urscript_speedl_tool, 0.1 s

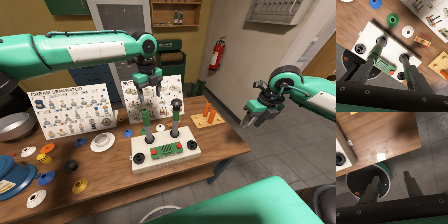R 358 367 322, 0 100 0, 100 0 9, 50. L -76 292 415, 1 100 -1, 74 0 67, 76. Base. Head -15 42. Camera 616, 0 67 74, 100 0 0

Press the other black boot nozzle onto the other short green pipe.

speedl(in_tool([0.000, 0.000, 0.000, 0.00, 0.00, 0.00]), a=5) # right
rq_move(139) # right
speedl(in_tool([0.130, -0.222, 0.079, 0.00, 0.01, 0.12]), a=5) # left
rq_move(78) # left
set_base([0.000, 0.000, 0.00])
set_head([0.00, 0.00])
